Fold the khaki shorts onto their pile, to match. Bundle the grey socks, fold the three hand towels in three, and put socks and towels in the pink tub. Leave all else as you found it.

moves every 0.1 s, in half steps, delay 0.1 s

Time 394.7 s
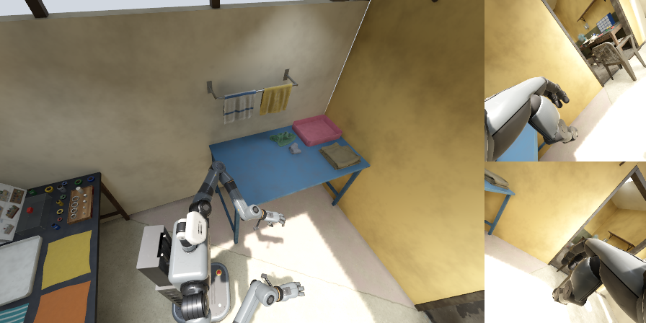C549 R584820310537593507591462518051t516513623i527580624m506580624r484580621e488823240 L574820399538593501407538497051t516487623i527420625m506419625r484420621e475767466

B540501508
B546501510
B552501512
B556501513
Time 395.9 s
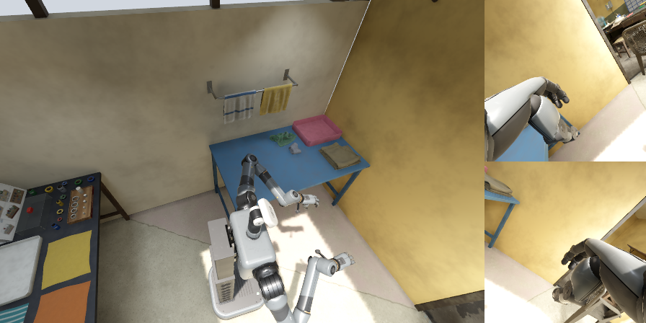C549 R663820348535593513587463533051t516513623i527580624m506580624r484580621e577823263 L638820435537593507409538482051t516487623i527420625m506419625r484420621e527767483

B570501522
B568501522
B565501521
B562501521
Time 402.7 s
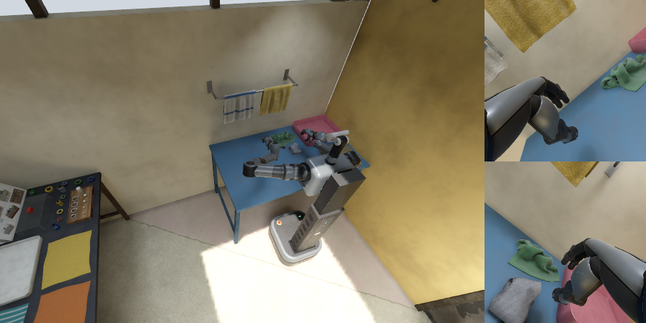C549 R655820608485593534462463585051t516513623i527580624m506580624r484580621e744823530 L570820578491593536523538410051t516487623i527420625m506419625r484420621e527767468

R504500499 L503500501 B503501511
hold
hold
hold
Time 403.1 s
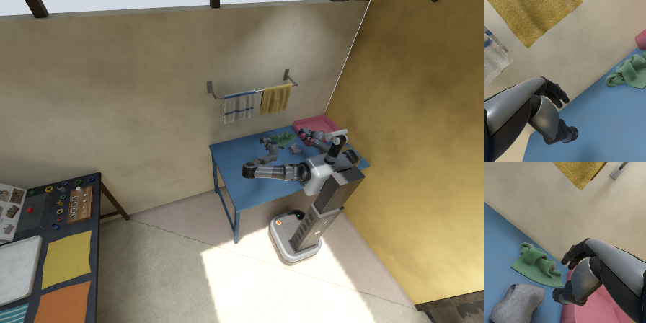C549 R651820609484593534460463584051t516513623i527580624m506580624r484580621e742823535 L567820577490593536525538411051t516487623i527420625m506419625r484420621e527767465

hold
hold
hold
hold
R506500501499498498500t500504500i500496500m500497500r500496500 L514500515497500499500t500496501i500504500m500504500r500504500 B500500500
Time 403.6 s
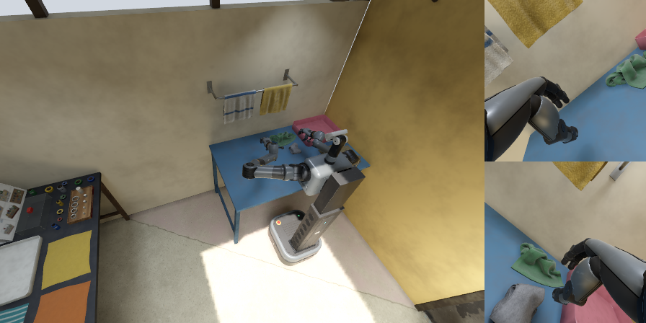C549 R651820609484593534460463584051t516513623i527580624m506580624r484580621e742823535 L567820577490593536525538411051t516487623i527420625m506419625r484420621e527767465

R510498505497498499500t500505500i500495500m500495500r500495500 L530504535496498498500t500495501i500505500m500505500r500505500
R518498512494498499500t500505500r500495500 L546510556494498499500i500505500m500505500r500505500
R524500515493496497500t500504500i500496500m500496500r500495500 L558514567492496498500t500496500i500505500m500505500r500505500
R526500519493494497500t500504500i500497500m500496500 L562518569492496498500t500496500m500504500e528542601
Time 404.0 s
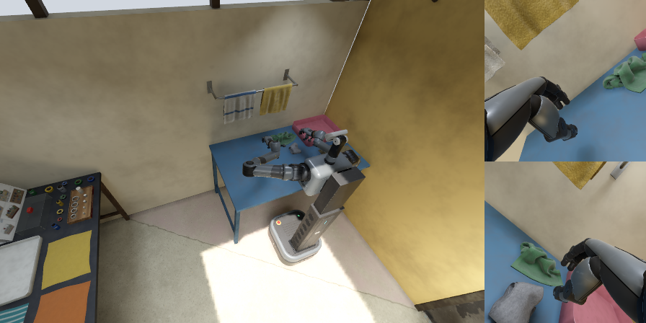C549 R653820610484594531458465584042t517517623i526575624m506576624r485576621e743822535 L573821584491594533527535410042t517483624i526424625m506424625r485424621e527773475

R525500520493494497500t500499500i500501500m500501500 L563524567492498498500t501492498i500505499m500502499e536530599
R523498521494496494500t501508499i500496500m500498500 L561528565492498498500t500499500i500501500m500501500
R524498522494496494500t500501500i500499500 L556530561491496497500t500499500
R524496525493494497500t501506500i500497500m500498500 L554534560492496495500
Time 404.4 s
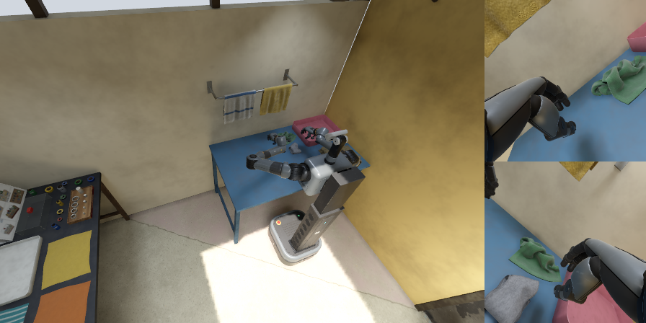C549 R659820614486596526454470584038t517520623i526574624m506574624r485572621e746818537 L587827599491596526529528408032t517477623i526429624m506427624r485428621e535781497

R524498525493494497500t501514497i499492498m500495499 L554538558493496497500
R524498525493496497500t500499500i500501500m500500501 L555540555492498498500
R522498526493496497500t499495501 L553540552492498498500e559514557
R521498529493494497500t499491502m500502501 L550542551492496495500t500501500e561510553
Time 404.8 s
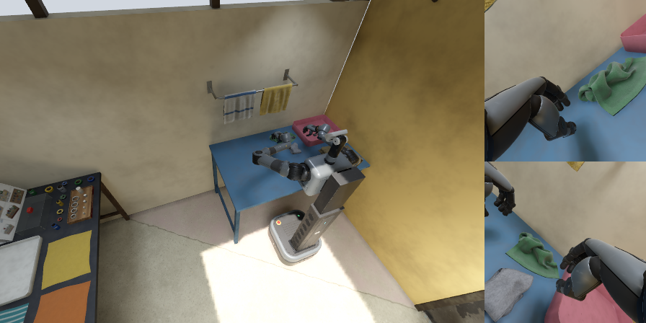C549 R664820620488597520450476583022t518530622i525567623m506570624r485572621e748815539 L599835612493598519532520408033t517478624i526428625m506428625r485428621e547787513

R521502532492492495500 L546548549490494495500
R520506537494488494500 L547556546488494496500
R520508542494488494500 L544562543487494494500
R516510535495490496500 L533554533491496494500
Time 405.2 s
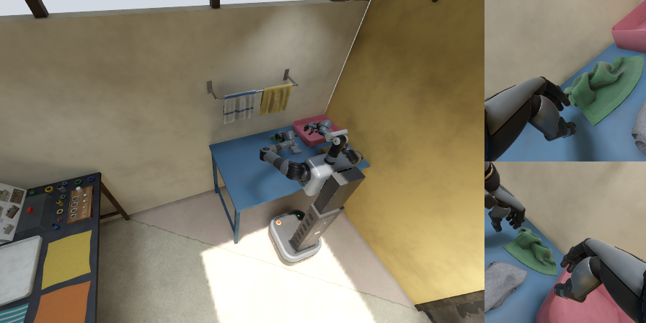C549 R669821627490598515444482581034t517522624i526572624m506572625r485572621e749810543 L610846622495599510536511408034t517479624i526428625m506428625r485428621e562791524

R509508525496492498500 L521540522495496496500
R503502512 L509522511
hold
hold
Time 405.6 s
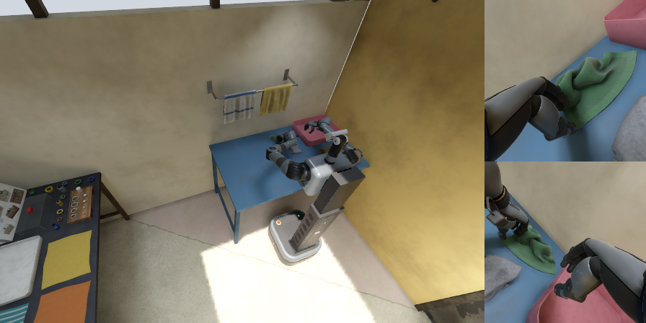C549 R671822633491599511439486578034t517522624i526572624m506572625r485572621e748808546 L615855628498600505539505408034t517479624i526428625m506428625r485428621e573794529

hold
L500506500
L500514500
L499522498
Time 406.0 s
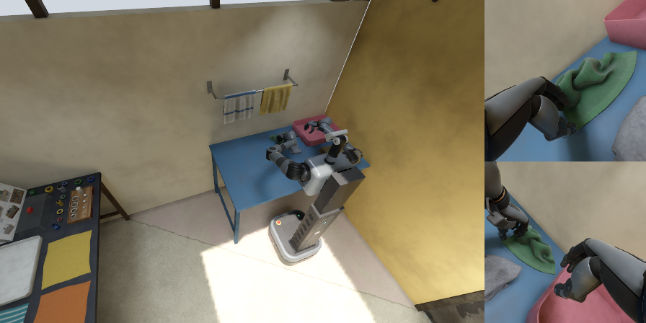C549 R671822633491599511439486578034t517522624i526572624m506572625r485572621e748808546 L615855628498600505539506408034t517479624i526428625m506428625r485428621e573794529

L499526498
L499530498
L502530499
L500524500e506500501
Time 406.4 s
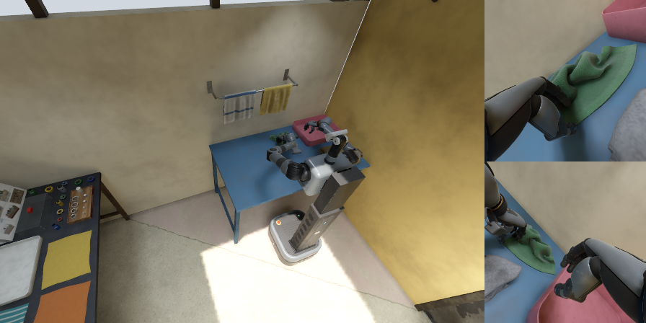C549 R671822633491599511439486578034t517522624i526572624m506572625r485572621e748808546 L615861627498600505539506408034t517479624i526428625m506428625r485428621e575797528

L502516499e504500502
L499508498
L499504498
hold
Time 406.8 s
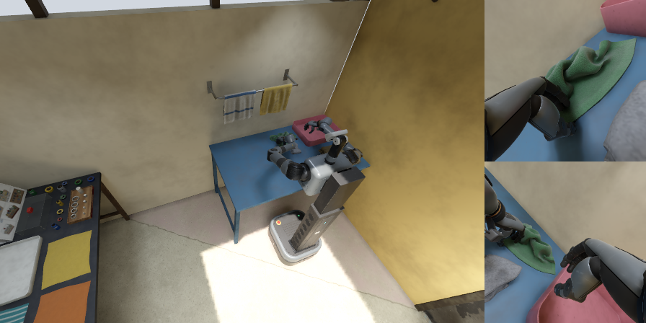C549 R671822633491599511439486578034t517522624i526572624m506572625r485572621e748808546 L615864627498600506539506408034t517478623i526428625m506428625r485428621e576797528

hold
L498504501t500495500i499506500m500505500r500505500
L498504504
L498504504i499506500m500505500r500505500
L498504504t500495500i499506500m500505500r500505500
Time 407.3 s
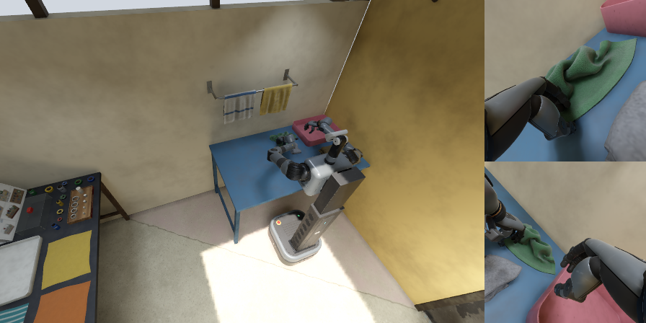C549 R671822633491599511439486578034t517522624i526572624m506572625r485572621e748808546 L615864628498600506539506408028t517476624i525432625m506431625r485431621e576797528

L498504504i499506500m500505500r500505500
L498504504t500496500i499507500m500505500r500505500
L498504504t500495500i499507499m500505500r500505500
L498506504t500495500i499508499m500505500r500505500
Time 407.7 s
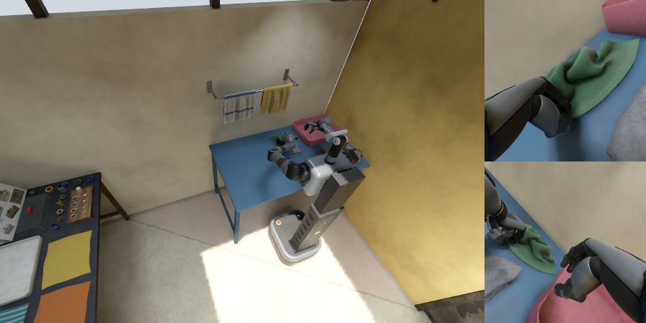C549 R671822633491599511439486578034t517522624i526572624m506572625r485572621e748808546 L615864629498600506539506408019t517473624i525438625m506436625r486437621e577797529

L498506504t500494500i499508499m500505500r500505500
L498506504497500499500t500498499m500505500r500505500
L498506504i499506499m500505500r500505500
L498506504i499506499m500505500r500505500
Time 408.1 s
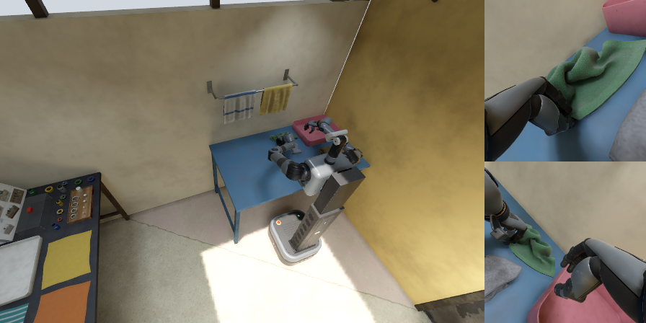C549 R671822633491599511439486578034t517522624i526572624m506572625r485572621e748808546 L614864630498600505539506408009t516470624i524445625m506442624r487443621e578797529

L498506504i500505499m500505500r500505500
L497506502i500505499m500505500r500505500
Lm500505500r500505500
Lm500505500
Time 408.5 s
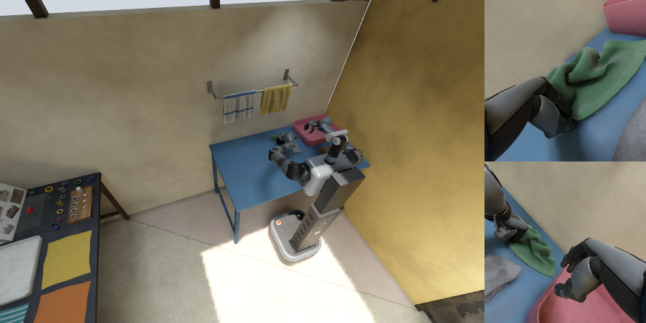C549 R671822633491599511439486578034t517522624i526572624m506572625r485572621e748808546 L614864631498600505539505408007t516473624i524450625m506448624r487449621e578797529

Lt502489498i500504499m500501499
Lt503473492i499512495m500505497
Lt505461484i498520490m500508495
Lt506460480i498523487m500511494
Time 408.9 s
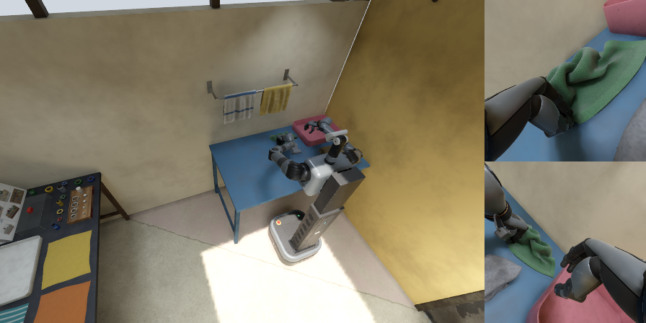C549 R671822633491599511439486578034t517522624i526572624m506572625r485572621e748808546 L614864631498600505539505408000t516468623i524452624m506451624r487452621e578797529

hold
Lt507461480m500512494
hold
Lt508470484m500510495
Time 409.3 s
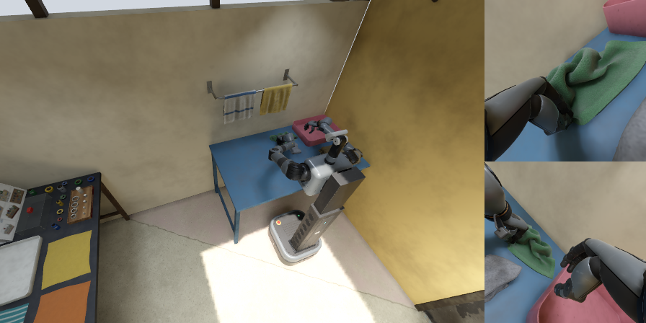C549 R671822633491599511439486578034t517522624i526572624m506572625r485572621e748808546 L614864631498600505539505408000t514458620i523456622m506453623r487452621e578797529

hold
Lm500511494
R499502503 L497506499
R493506504499502498500 L494502499500500500500t508470483
R483510506497504499500 L488496496500502500500
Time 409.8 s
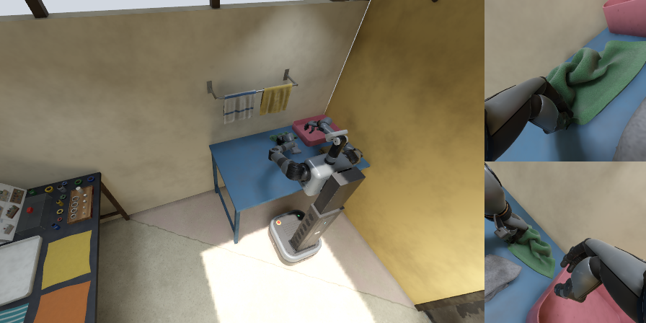C549 R671822633491599511439486578034t517522624i526572624m506572625r485572621e748808546 L614864631498600505539505408000t514457620i523456623m506452624r487452621e578797529

R472516509496506498500 L481490493m500512493
R465520509496508498500 L475486490500502500500
R464520511498508497500 L472490490500504500500
R465522509499506498500 L469496489500504500500
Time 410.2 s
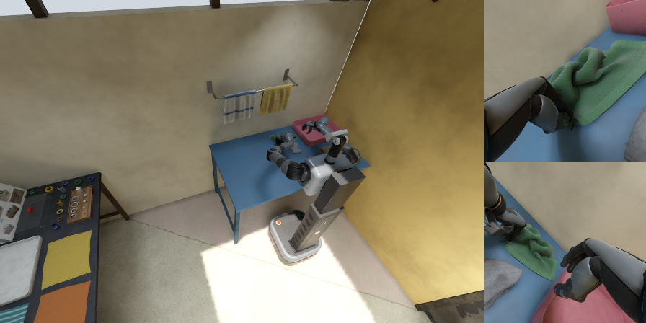C549 R666826634493599509442489581034t517522624i526572624m506572625r485572621e743809550 L610862629498600505538505408000t513457620i523456623m506452624r487452621e574796528

R467524507499506498500 L466500489500504500500
R467522507497506499500 L464500488500504500500
R465522509 L461500487500504500500e466490484
R464522507499504498500 L458500487500504500500i499515490m500509493r500496500
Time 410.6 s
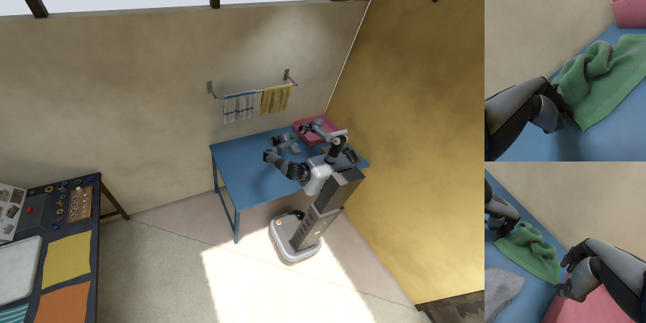C549 R658831636495600507446491584034t517522624i526572624m506572625r485572621e737811553 L603862627498600505535505407000t513457620i523456623m506452624r487452621e566796524

R466522506499506498500 L455498486500504500500
R469522504500506500500 L455500486500504500500t507473485i499513491m500508494
R473518503500504500500 L462500489t505481490i499510494m500506496
R481512503 L473500491499502498500t504489494i499506497m500504498
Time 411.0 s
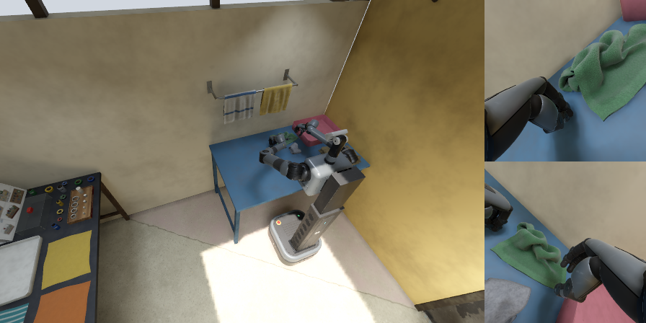C549 R651836637496600507449492586034t517522624i526572624m506572625r485572621e730813555 L593861624498600505532506405000t514455620i523454623m506450624r487449621e559794520

R491508501500502500500 L485500495t503497498i500502499m500502499
Lt502505501i500498502m500499501
L500498500t501507501i500496502m500498501
Lt500506501m500498501
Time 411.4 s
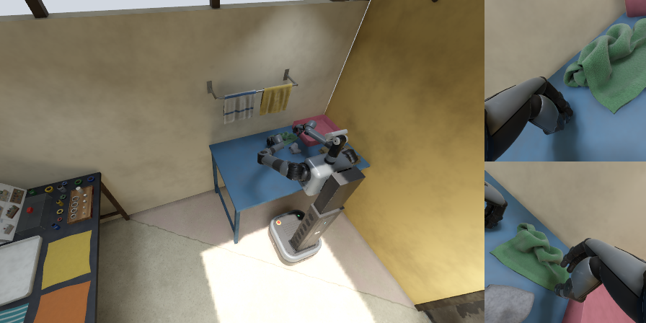C549 R648837638497600506450493586034t517522624i526572624m506572625r485572621e728813556 L589862623499600505531505405000t514458620i524451624m506449624r487449621e556794518

Lt500504501
Lt502488496i500506497m500504498
R502498499 L503494501t502490497i500501499m500502499r500498500
R508494497500498500500 L510484501t501504500i501488502m500491501r499491500
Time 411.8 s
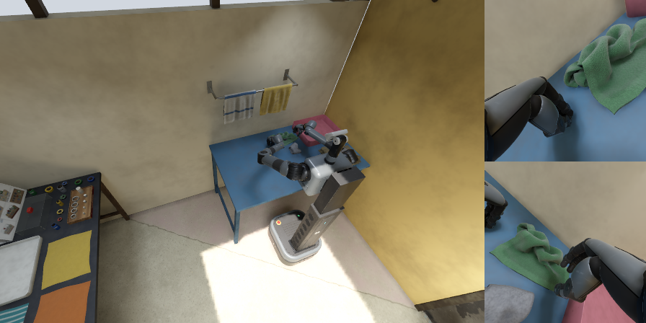C549 R648837638496600506450493586034t517522624i526572624m506572625r485572621e728813556 L589861623499600505531505405000t515462621i523453624m506448625r487449621e556794518

R515490497500496500500 L518472502497498499500t500519502i503472504m500480502r498480500
R521486496500494500500 L527464504496496501500t500524502i503471502m500477501
R525484498500494500500 L533470507496496501500m500483499r499490500
R528482499500494500500 L538482511497496499500t501509501i501489498r499492500e524488522
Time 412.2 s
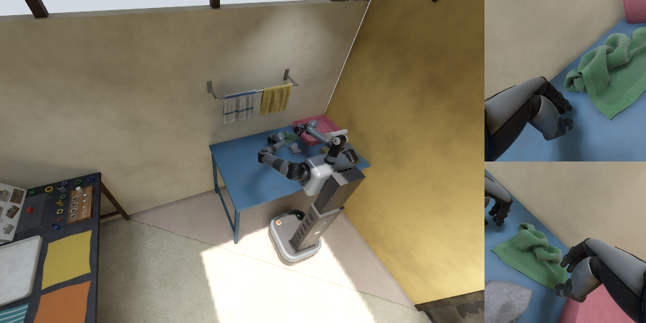C549 R651835637496600507448492585034t517522624i526572624m506572625r485572621e730813555 L593856623499600503533503406026t515475622i525433628m506432626r486432621e557792520

R532478501500494500500 L543492515496496498500i500496498e534492526
R534478501 L551498519497496499500e545498528
R535478503500498500500 L555502522t501499500
R535478503500496500500 L553504523500498500500
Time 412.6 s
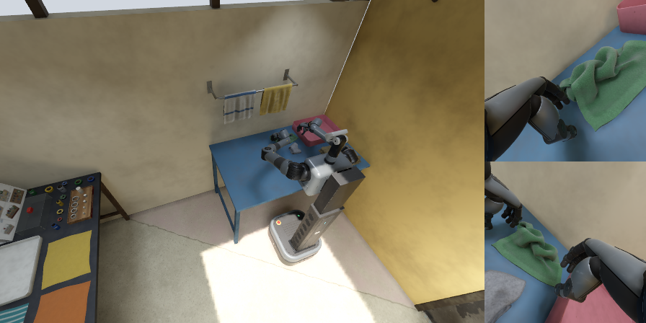C549 R658831637496600506445492583034t517522624i526572624m506572625r485572621e735810554 L602854627500600501536501407044t515484623i526423626m506423625r485424621e565791526

R528482503 L541506519499498498500i500501500
R516490502 L527508511499498498500t501499501m500501500
R506496501499498498500 L513518506500498500500
L504536502
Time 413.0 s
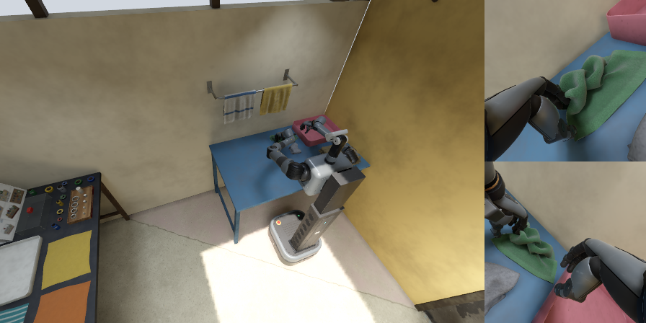C549 R664828638496600506443492582034t517522624i526572624m506572625r485572621e739808553 L612855631500600500537500407043t516483623i526424625m506423625r485424621e574792530

L500544500i500500499
L500538500
L499528498
hold
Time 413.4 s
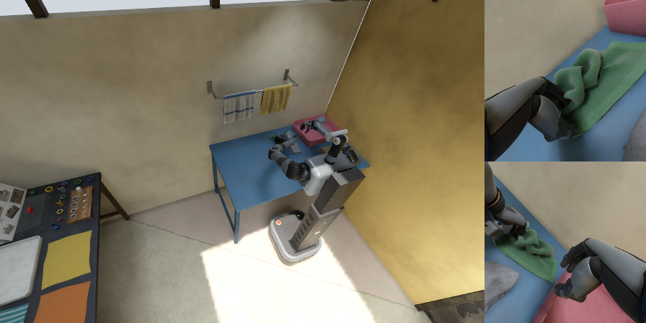C549 R664827638496600506442493581034t517522624i526572624m506572625r485572621e739808553 L612863631500600500538500407042t517483624i526424624m506424625r485424621e578795530

hold
Li500500501
Lm500499500
R500500500
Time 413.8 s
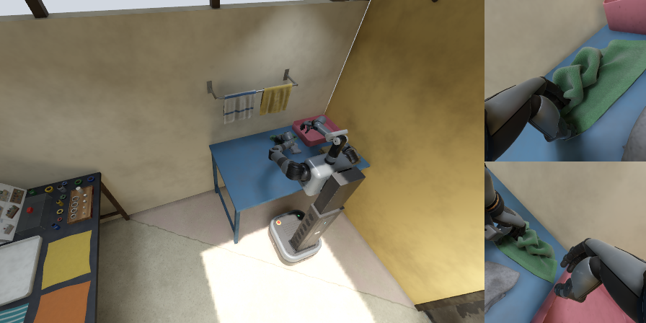C549 R664827638496600506442493581034t517522624i526572624m506572625r485572621e739808553 L612864631500600501538501407041t517483624i526424624m506424625r485424621e578796530

Lt500500499
hold
L500508500i500499500
Lt500496500i500504500m500504500r500504500
Li500505500m500505500r500505500
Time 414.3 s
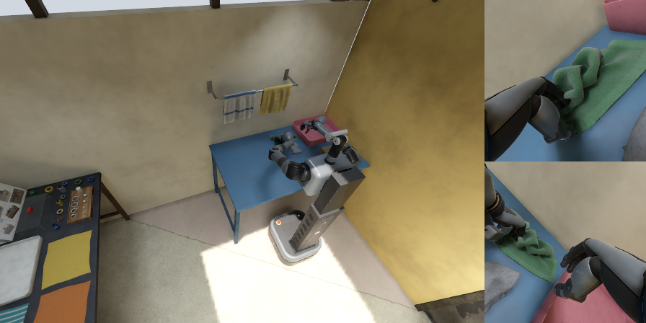C549 R664827638496600506442493581034t517522624i526572624m506572625r485572621e739808553 L612864631500600501538501407042t517483623i526425625m506424625r485424621e578796530

Lm500505500r500506500
Lt500496500i499505500m500505500r501506500
Li499506500m500505500r501506500
Lt500496500m500505500r501506500
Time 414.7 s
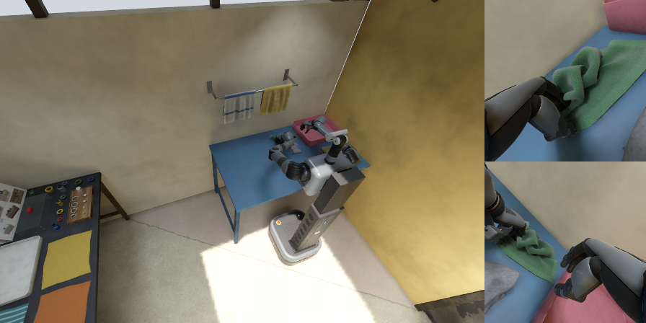C549 R664827638496600506442493581034t517522624i526572624m506572625r485572621e739808553 L612864631500600501538501407032t517478623i526429625m506430625r486432621e579796530

Li499506500m500505500r501506500
Lt500496500i499506500m500505500r501506500
Lt500496500i499506500m500505500r501506500
Lt500495500i499506500m500505500r501506500
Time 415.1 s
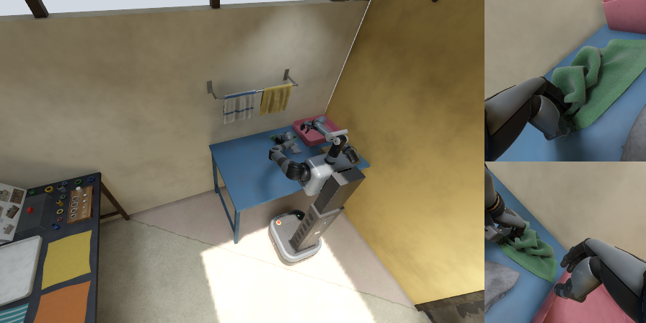C549 R664827638496600506442493581034t517522624i526572624m506572625r485572621e739808553 L613864631500600500538500407023t516476623i525436625m506436625r486439621e579796530

Lt500495500i499507500m500505500r501506500
Lt501495500i499507499m500506500r501506499
Lt501494500i499508499m500506500r501506499
Lt500494500i499507500m500506500r501506500
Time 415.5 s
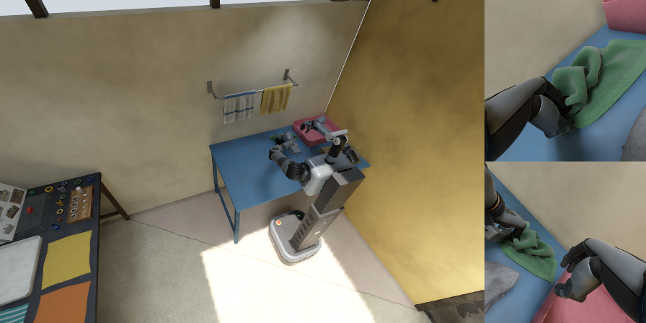C549 R664827638496600506442493581034t517522624i526572624m506572625r485572621e739808553 L613864631500600500538500407013t516472624i524443625m506442625r487446621e579796530

Lt500494500i499506500m500506500
Lt500498499i499508498m500507499r500503500
Lt501495499i499506498m500505499
Lt502478493i499513495m500507496
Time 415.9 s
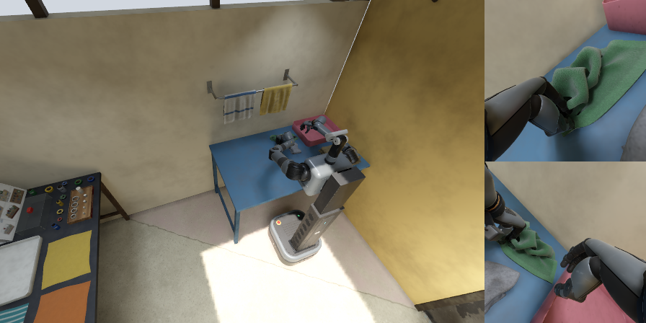C549 R664827638496600506442493581034t517522624i526572624m506572625r485572621e739808553 L613864631500600500538500407006t516471624i524450625m506448626r487452621e579796530

Lt504463485i499518491m500509494r500501500
Lt506455479i498523488m500512493
hold
Lt507459479i498525487
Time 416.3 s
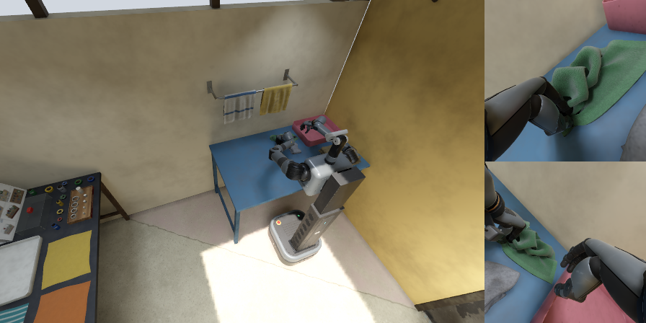C549 R664827638496600506442493581034t517522624i526572624m506572625r485572621e739808553 L613864631500600500538500407001t516467624i524449625m506450625r487453621e579796530

Lt507459478i498526486m500513493
Lt507459478i498527486
hold
Lm500514492
Lt507458478
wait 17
R493506504500502500500 L491494497
R488510508 L483484492500502500500e472488497
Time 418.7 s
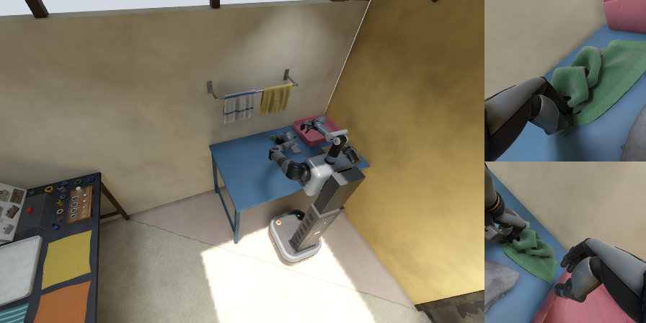C549 R664827638496600506443493582034t517522624i526572624m506572625r485572621e739808553 L613864631500600500538500407000t516466624i524449625m506449625r487453621e579796530

R479514509500502500500 L475482490500504500500
R474516507500504500500 L467482486500504500500
R473518506500506500500 L463486484500504500500
R473520506500506500500 L460494483500506500500
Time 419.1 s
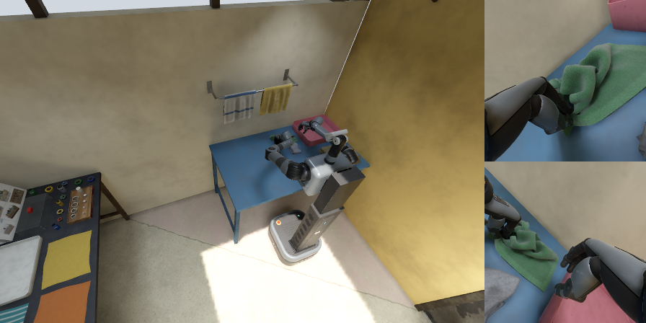C549 R659831640496600506445493583034t517522624i526572624m506572625r485572621e736809555 L606860628500600500536500407000t516465623i524449625m506449625r487453621e571794528

R470518505498504501500 L457498482
R468518502497504499500 L455498482499504498500
R468516499499504498500 L452498481500506500500e457488478
R468516499500504500500 L450500482500506500500
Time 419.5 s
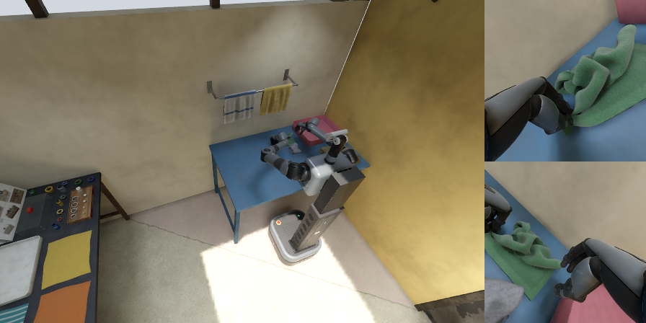C549 R652835641497600505448494585034t517522624i526572624m506572625r485572621e730811557 L597860624500600500532500405000t516465623i524449625m506449625r487453621e562793523

R473512496500504500500 L459500484
R481510496 L469500489
R490504499500502500500 L485500495500502500500
L496500498
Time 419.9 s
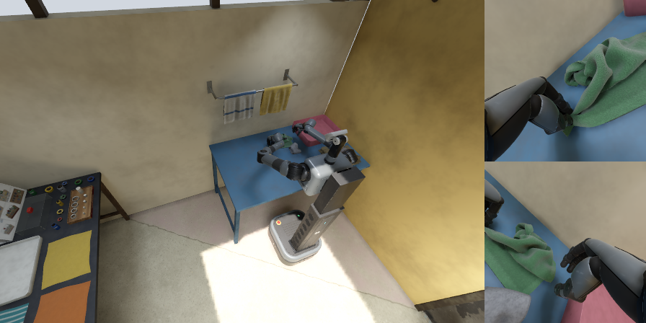C549 R647837640497600504449495586034t517522624i526572624m506572625r485572621e726812558 L589860621500600500530500405000t516465623i524449625m506449625r487453621e555792519

R502500499
hold
hold
hold
R492500495t500496500i500504501m500504500r500504500 L490498495
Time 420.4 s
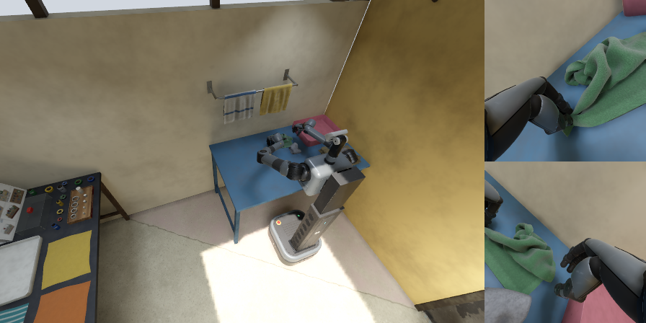C549 R647837640497600504450495586034t517522624i526572624m506572625r485572621e726812558 L589860621500600500530500405000t516465623i524449625m506449625r487453621e555792518

R485502491500502500500 L477498491500502500500
R475502483i500503500 L464500485
R469502477500502500500 L455500479
R466502477500504500500 L450500478500502500500
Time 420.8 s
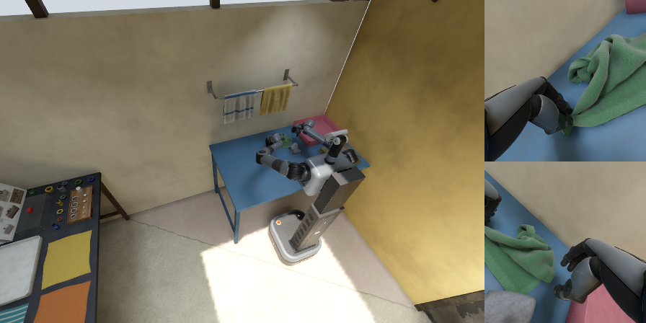C549 R644838638497600504451495587041t517518624i526576625m506575625r485576621e724813557 L584860619500600500529500404000t516465623i524449625m506449625r487453621e552791516

R467504479500504500500 L451500480
R467504479500504500500 L451500480500502500500e472486475
R467504479 L450500478498504501500
R466504477500502500500 L451500480
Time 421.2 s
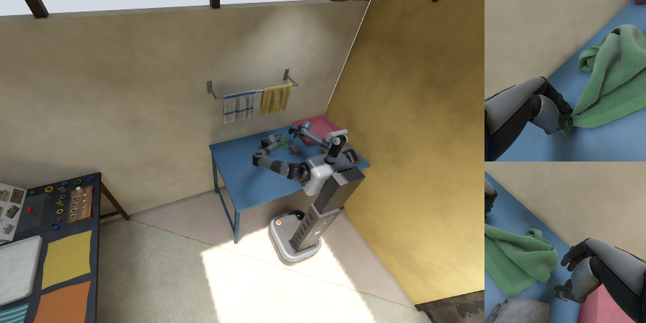C549 R637838633497600505453495588042t517518624i526576625m506576625r485576621e720815557 L573860615500600500528500404000t516465623i524449625m506449625r487453621e545790509

R466502477500504500500 L451500480499502498500
R467502479500504500500 L451498480
R469504477 L451500477500502500500
R469504477500502500500 L451502477
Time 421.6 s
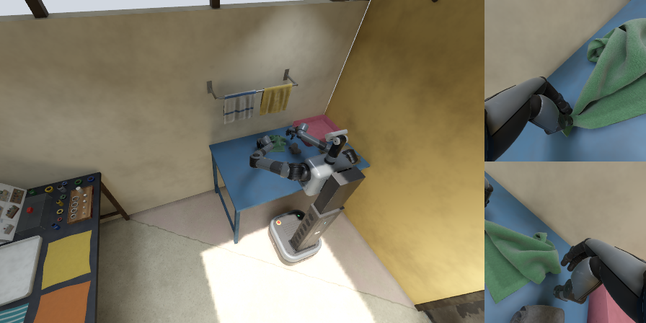C549 R629839628497600505455495589042t517518624i526576625m506576625r485576621e715817557 L562860610500600500526500403000t516465623i524449625m506449625r487453621e540787503

R467504479500504500500 L454500480500502500500
R475502483 L461498485e486484483
R481502486500502500500 L471500488500502500500
R490502492
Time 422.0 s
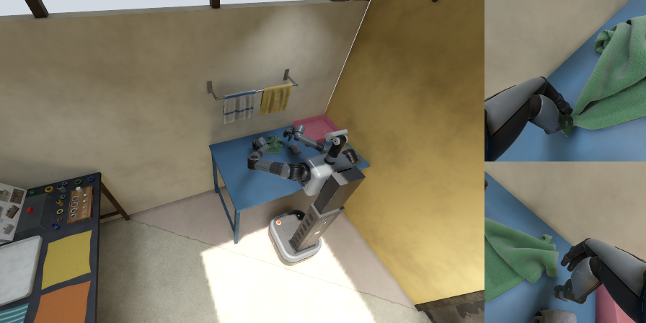C549 R623840624498600505457495590042t517518624i526576625m506576625r485576621e711818557 L553860605500600500525500403000t516465623i524449625m506449625r487453621e536785498

L498500497
hold
L500500500
Rt500503500i500498500m500497499r500497500
